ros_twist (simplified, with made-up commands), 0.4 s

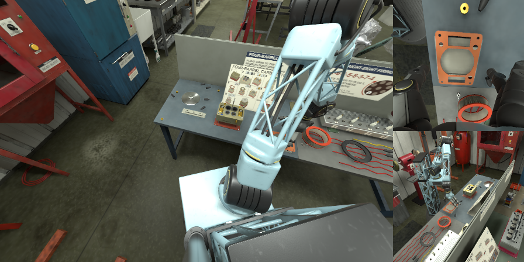R 318 -457 905, 1 0 -100, 88 -48 1, 137, tips 0 -81 176, 30 122 159, 0 79 178, -30 125 157. Base. Camera 9 188 1614, 54 -12 -83, -22 -98 0

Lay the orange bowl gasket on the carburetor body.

twist: {linear: {x: -0.007, y: -0.007, z: -0.086}, angular: {x: 0.00, y: 0.00, z: -0.02}}
gripper: {position: 0.137}
thumb: {thumb_x: 0.000, thumb_y: 0.000, thumb_z: 0.000}
index: {index_x: 0.000, index_y: 0.000, index_z: 0.000}
middle: {middle_x: 0.000, middle_y: 0.000, middle_z: 0.000}
ring: {ring_x: 0.000, ring_y: 0.000, ring_z: 0.000}
cmd_vel: {linear: {x: 0.000, y: 0.000}, angular: {z: 0.000}}
